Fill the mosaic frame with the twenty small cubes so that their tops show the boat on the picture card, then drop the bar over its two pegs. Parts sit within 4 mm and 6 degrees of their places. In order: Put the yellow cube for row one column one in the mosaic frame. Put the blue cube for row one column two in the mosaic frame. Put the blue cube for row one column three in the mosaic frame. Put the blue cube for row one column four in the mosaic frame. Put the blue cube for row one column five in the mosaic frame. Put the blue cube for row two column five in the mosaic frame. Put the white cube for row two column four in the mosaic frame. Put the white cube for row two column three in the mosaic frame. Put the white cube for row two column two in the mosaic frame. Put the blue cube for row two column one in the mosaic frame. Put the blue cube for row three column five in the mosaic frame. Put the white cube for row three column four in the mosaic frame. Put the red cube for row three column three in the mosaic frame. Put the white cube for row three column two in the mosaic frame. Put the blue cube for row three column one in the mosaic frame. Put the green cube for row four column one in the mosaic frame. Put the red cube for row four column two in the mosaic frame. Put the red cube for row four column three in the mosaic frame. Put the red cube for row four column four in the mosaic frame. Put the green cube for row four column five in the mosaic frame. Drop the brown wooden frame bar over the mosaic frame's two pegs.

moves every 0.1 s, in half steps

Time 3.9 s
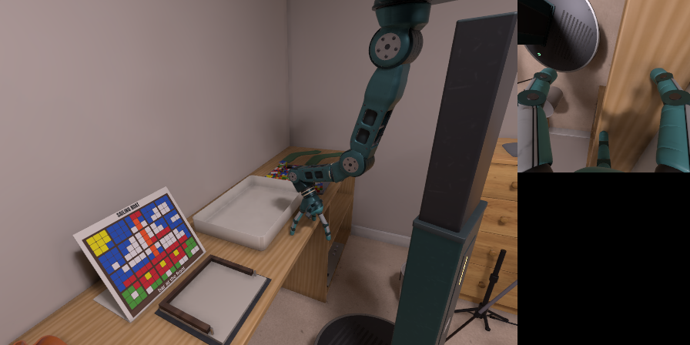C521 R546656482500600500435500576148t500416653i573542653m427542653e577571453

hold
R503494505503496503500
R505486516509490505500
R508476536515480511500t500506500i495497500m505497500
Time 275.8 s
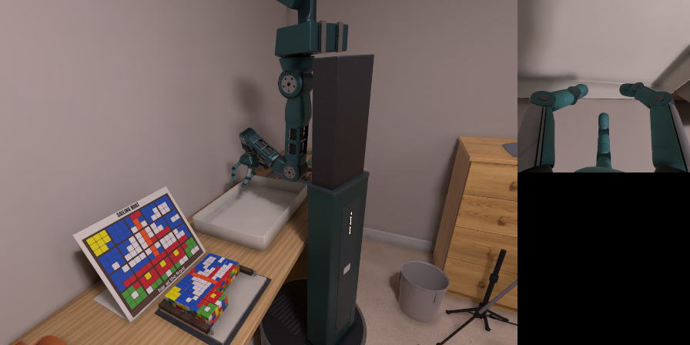C521 R474624551462592492437468429056t500464652i532518653m469518653e531595506

R580508605488468465500
R580506605484474472500
R583506604483480480500
R583504602487488488500
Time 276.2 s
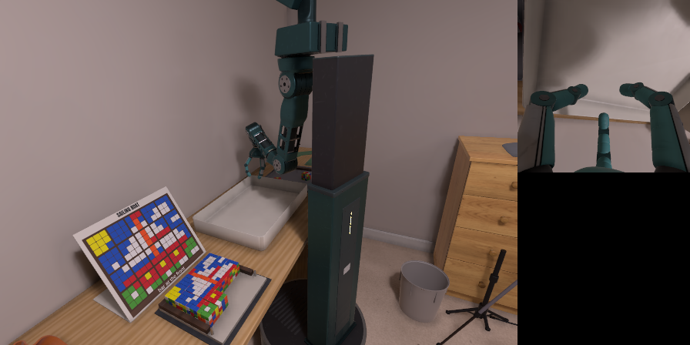C521 R493626572484596476446471421056t500464652i532518653m469518653e524593521

R585506602492496493500
R586514600499504497500
R585526596506508500500
R575534582510508501500
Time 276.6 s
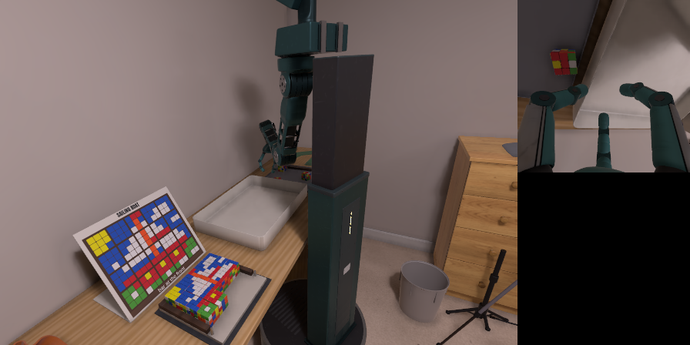C521 R511629593486595473444469423056t500464652i532518653m469518653e527589535

R561538565510508501500
R537544541508506500500
R517544520506504500500
R506528506
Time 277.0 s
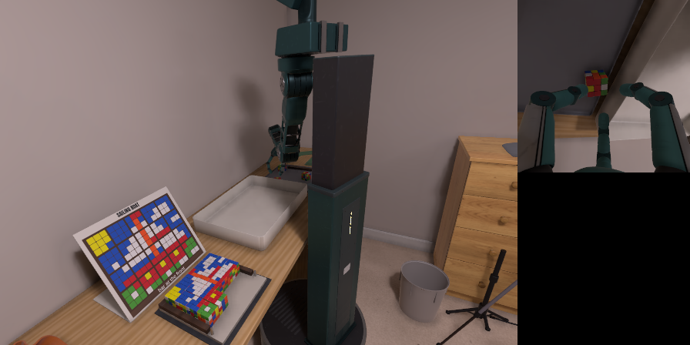C521 R521638603483596478441473424056t500464652i532518653m469518653e530588538

R501510503
R500502500503500499500
hold
hold
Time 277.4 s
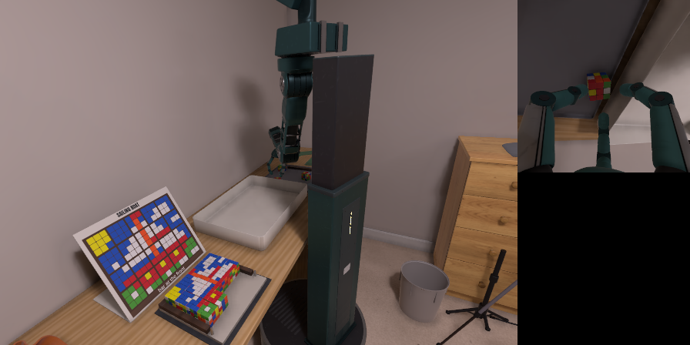C521 R521639603484597480441474424056t500464652i532518653m469518653e530588537

hold
R497524501
R497548501
R500546500
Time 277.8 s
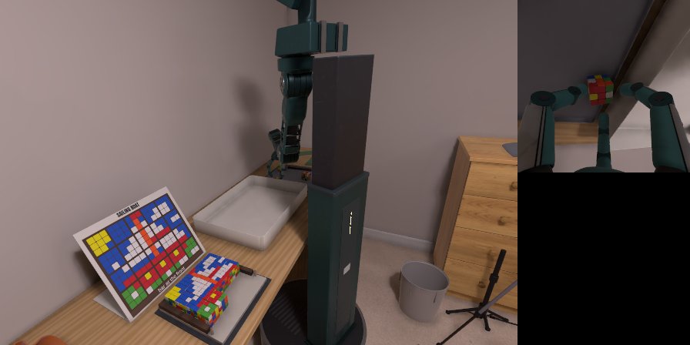C521 R521643603484597479441474424056t500464652i532518653m469518653e530588537

R500532500t500502501i497498500m503498500
R500518500t500504501i495497500m505497500
R500510500t500504500i495497499
Ri498499500m501499500
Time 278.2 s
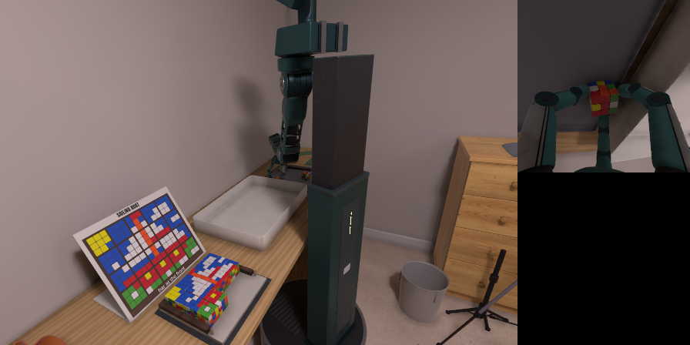C521 R521649603484597480441474424049t500467653i529517653m472516653e530588537

Rt500505498i493496497m506497498
Rt500510497i486492495m512493495
Rt500514496i482490493m517490493
R500496500t500513496m515491494
